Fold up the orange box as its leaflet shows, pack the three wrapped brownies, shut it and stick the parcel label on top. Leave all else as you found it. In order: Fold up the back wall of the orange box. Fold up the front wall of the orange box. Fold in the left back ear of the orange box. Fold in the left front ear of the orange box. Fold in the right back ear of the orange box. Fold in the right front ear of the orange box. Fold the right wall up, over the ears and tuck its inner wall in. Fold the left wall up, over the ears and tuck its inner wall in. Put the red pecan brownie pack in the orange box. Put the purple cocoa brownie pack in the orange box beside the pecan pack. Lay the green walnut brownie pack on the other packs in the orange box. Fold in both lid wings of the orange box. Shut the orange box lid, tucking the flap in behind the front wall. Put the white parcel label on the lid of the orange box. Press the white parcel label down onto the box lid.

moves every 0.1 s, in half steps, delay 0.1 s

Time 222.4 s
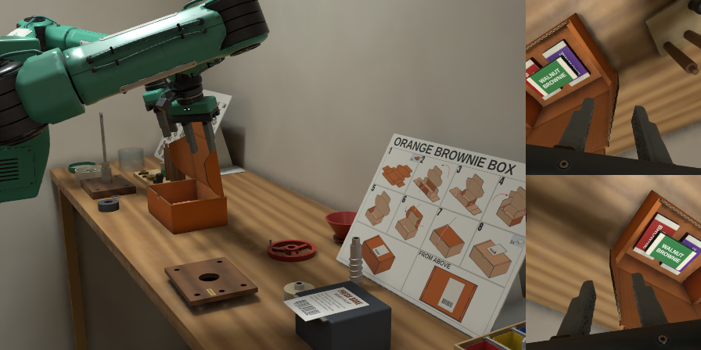C514 R462576618518597515409511539039e486499527 L432576677522597505521490597041e335507708

R508548509500500500496 L512550504501500497496e524508500
R504530502 L507528500502500499500
R501514497500500500496 L502512496502500499496
hold
R499500498502500499496 L498498497500500500496
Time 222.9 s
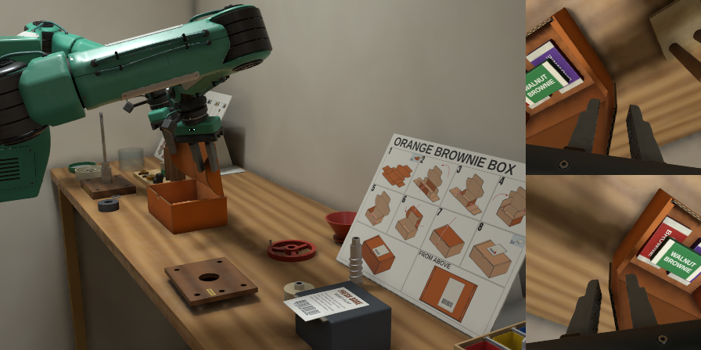C514 R464587620518597515409511540027e487506530 L434588678524597506520489597029e338510708

L499498498
R499498498500500500496 L501498497500500500496
L501498497
R499498496500500500496 L499498496500500500496
hold
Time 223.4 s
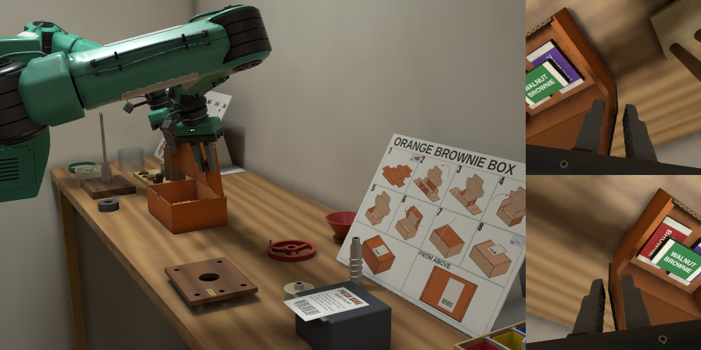C514 R464587620518597515409511540015e487506530 L435588678524597505520489597017e338510708

R499498496500500500496 L499496498500500500496
L499496498
R499498498500500500497 L499498498502500499496
hold
R499498498500500500497 L498498497500500500497
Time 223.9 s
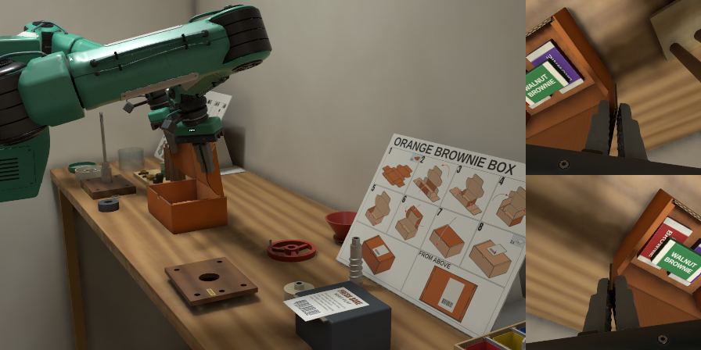C514 R464587620518597515409511540006e487506530 L434588678524597506520489597009e338510708

hold
L501496497500500500497
hold
R499498496500500500500
R498498497500500500506 L498498497503498501506
